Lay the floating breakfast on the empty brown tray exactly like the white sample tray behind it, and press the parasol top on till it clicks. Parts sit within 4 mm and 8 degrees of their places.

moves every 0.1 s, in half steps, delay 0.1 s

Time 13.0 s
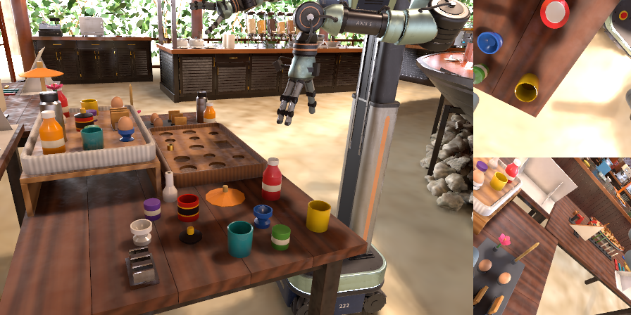C521 R460501660412534466452431555126t500425646i512574647m488574647e567466735 L543557475500600500562500578126t500575645i512426647m488426647e622500476

R522588587499552466500e527596478
R532590581506546464500
R542596574509540459500
R550596561513534454500
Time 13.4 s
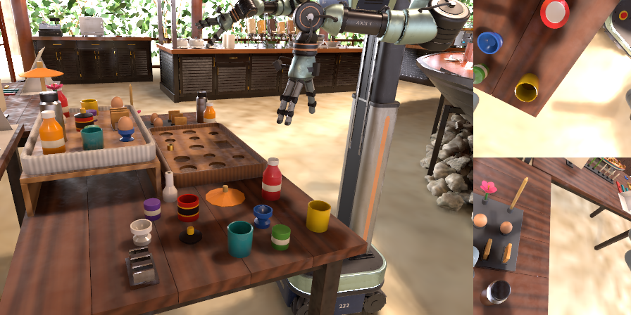C521 R463522681417556501465447577126t500425646i512574647m488574647e573485731 L543556475500600500562500578126t500575645i512426647m488426647e622500476

R556592546513526452500
R562590531512518449500
R560582516510510449500
R554576500506504448500
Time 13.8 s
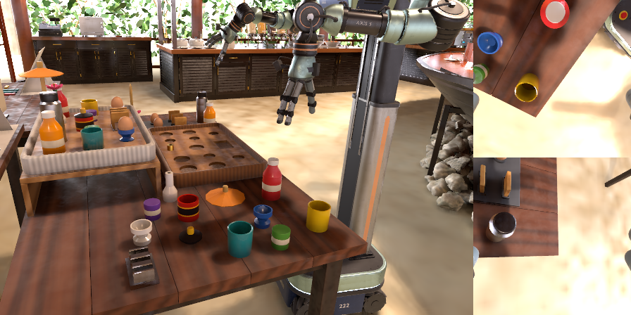C521 R475542691442579520463452579126t500425646i512574647m488574647e576502722 L543556475500600500562500578126t500575645i512426647m488426647e622500476

R541562486503496451500
R526550474500488454500
R508538465496482460500
R491526458495476465500
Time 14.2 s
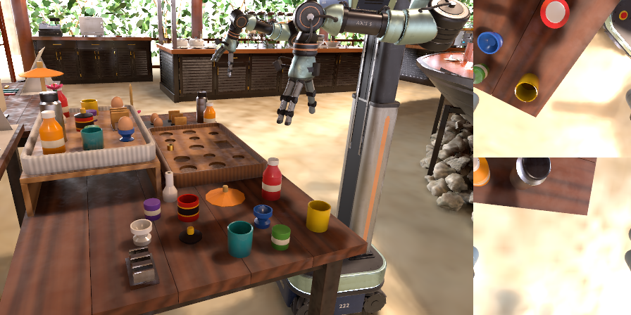C521 R484556689471593522446466577126t500425646i512574647m488574647e572516707 L543556475500600500562500578126t500575645i512426647m488426647e622500476

R479514455493474473500
R473506453491472479500
R471498455492472483500
R470494457491474487500
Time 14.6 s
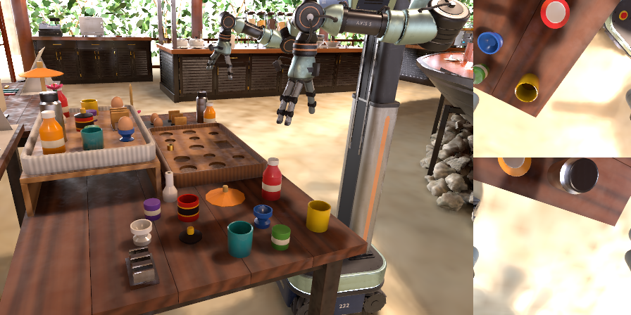C521 R480560679489598513428483567126t500425646i512574647m488574647e562523692 L543557475500600500562500578126t500575645i512426647m488426647e622500476

R473492455491476489500
R476492458492478492500
R478490461494478492500
R482488466493480494500
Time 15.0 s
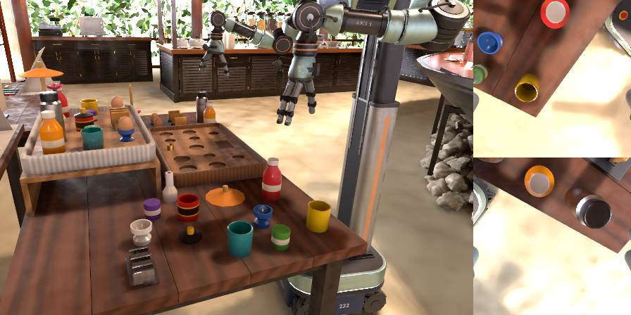C521 R475559670495600506416493554126t500425646i512574647m488574647e552523682 L543557475500600500562500578126t500575645i512426647m488426647e622500476

R486488469493484494500
R490490477495486496500
R493492481497490497500
R494494490498492499500
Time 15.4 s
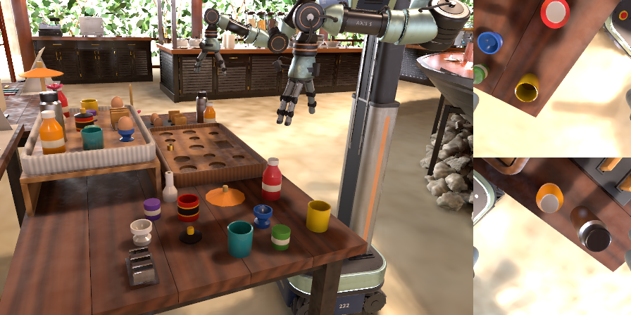C521 R471557663499600501410499543126t500425646i512574647m488574647e547522676 L543557475500600500562500578126t500575645i512426647m488426647e622499476

R497496495498496499500
hold
hold
hold
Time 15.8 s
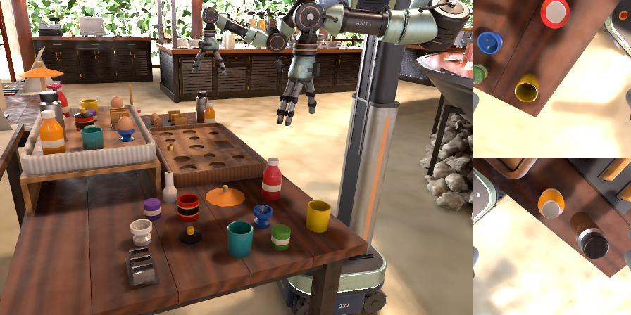C521 R470557661500600500408500540126t500425646i512574647m488574647e545521674 L543557475500600500562500578126t500575645i512426647m488426647e622499476

hold
hold
R505498504
hold
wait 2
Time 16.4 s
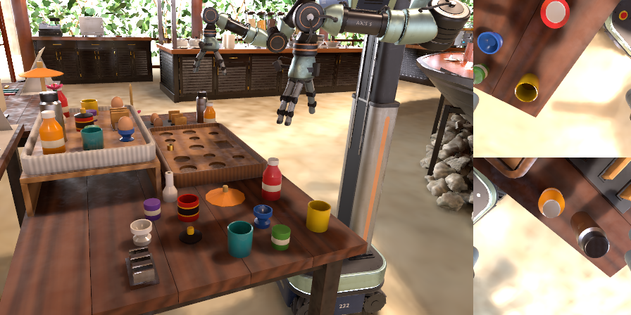C521 R471557662500600500408500540126t500425646i512574647m488574647e546521674 L543557475500600500562500578126t500575645i512426647m488426647e622499476

R502518501t500506500i500494500m500494500 L506516491t500494500i500506500m500506500
R502540501t500512500i500488500m500488500 L514536479t500488500i500512500m500512500
R502570501t500511500i500489500m500489500 L523560463t500488500i500512500m500512500
R502586501t500510499i500489499m500490499 L525574453t500490500i500511500m500511500
R502600501t500507500i500489500m500489500 L529588448t500493500i500511500m500511500
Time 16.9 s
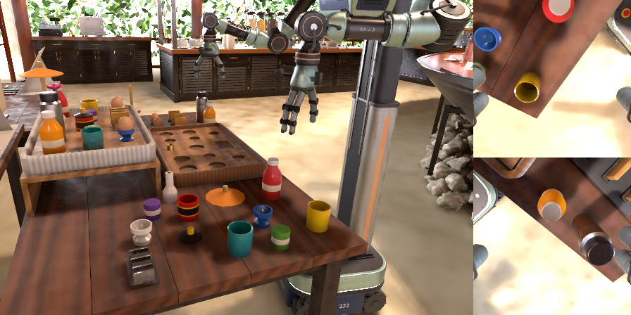C521 R470564662500600500408500540111t500435646i512563647m488563647e547522673 L545563471500600500562500578111t500565646i512437647m488437647e624500476

R502598501t500506500i500489500m500489500 L529590446t500495500i500511500m500511500
R501578502t500505500i500488500m500488500 L529588446t500495500i500511500m500511500
R501554502t500506500i500489500m500489500 L527586445t500494500i500510500m500510500
R501530502t500507500i500496500m500496500 L527588445t500493500i500504500m500504500
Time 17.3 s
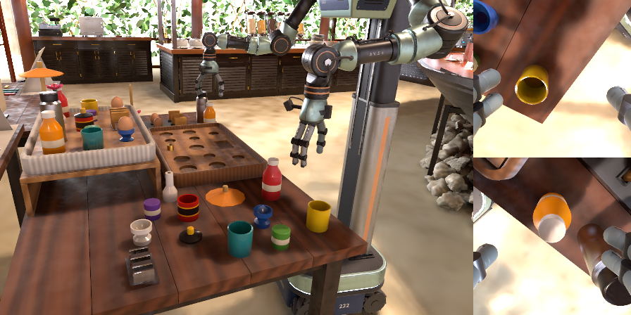C521 R471583661501600500408501540091t500443646i512551647m488551647e549524671 L550582460500600500562499578091t500557646i512449647m488449647e625505481

R500508500t500508500i500496500m500496500 L526582449t500492500i500504500m500504500
Rt500509500 L524568459t500491500
Rt500504500i500493500m500493500 L518548472t500496500i500507500m500507500
Rt500500499i500499500m500498500 L510524486t500500499i500502500m500502500
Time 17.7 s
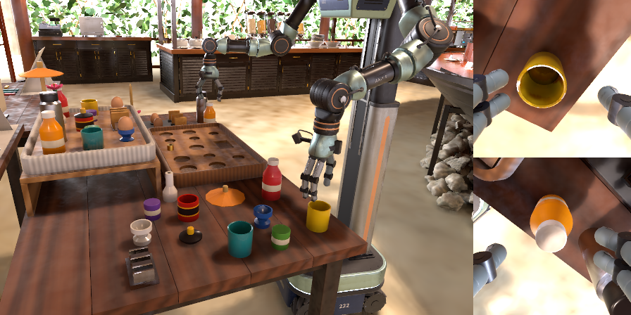C521 R470587661500600500408500540076t500452646i512544647m488544647e549524670 L555599449500600501562499578077t500548646i512455647m488455647e620512485

Rt500502500 Lt500498500
Rt500508499i500495499m500495499 L502496501500500500500t500491499i500506499m500506499
Rt500518498i500487498m500487498 Lt500498500i500499500m500499500
Rt500501500i500501500m500502500 Li500498500m500498500
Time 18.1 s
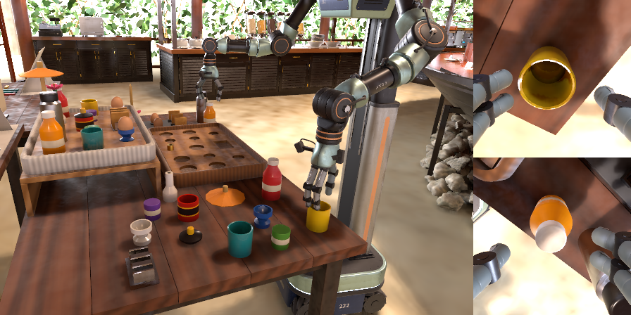C521 R470587661500600500408500540071t500454645i512542647m488542647e549524670 L556602447500600500562500578072t500546646i512458647m488458647e619513486

Rt500495501 Lt500503500
Rt500491501
Ri500504500
hold
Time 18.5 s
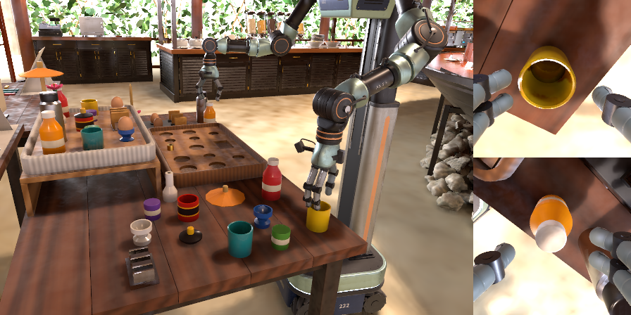C521 R470587661500600500408500540067t500457646i512541647m488542647e549524670 L556602447500600501562499578071t500544645i512457647m488457647e618513486

R502506501 L500506500
R505522497499500502500 L499520498
R505548497 L499532498498500501500
R502574499 L499536498498500501500
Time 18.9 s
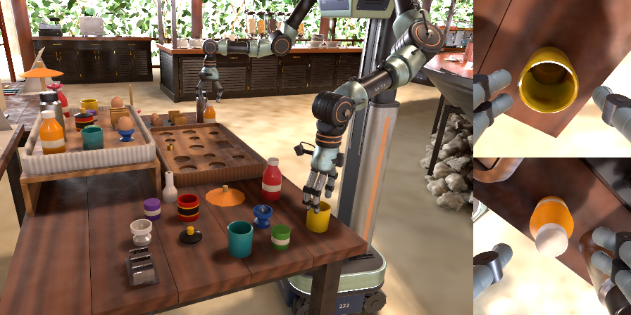C521 R471590661499600500408500540070t500456646i512543646m488543647e550525669 L556605447500600501562499578071t500545645i512457647m488457647e617514487

R502580501 L502530501
R502562501
R502538501 L501502502
R501514502
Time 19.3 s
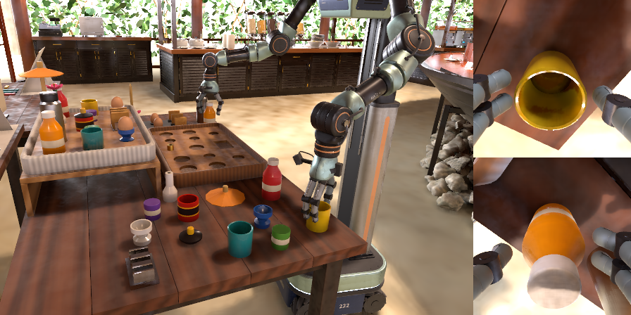C521 R471605661500600500408500540070t500456646i512543646m488543647e548524666 L556610446500600500562500578071t500545645i512457647m488457647e613516490

hold
hold
hold
Rt500508500i500492500m500492500 Lt500492500i500507500m500507500
Rt500512500i500488500m500488500 Lt500488500i500512500m500512500
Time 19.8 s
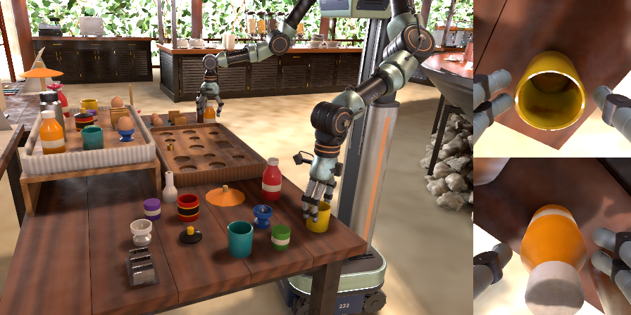C521 R471606661499600500408499540070t500456646i512543646m488543647e547523666 L556610446500600500562500578071t500545645i512457647m488457647e613516490

Rt500512500i500488500m500488500 Lt500488500i500512500m500512500
Rt500512500i500488500m500488500 Lt500488500i500512500m500512500
Rt500502500i500499500m500499500 Lt500498499i500501499m500501499
Rt500507498i500495499m500496499 Lt500493498i500504499m500505499
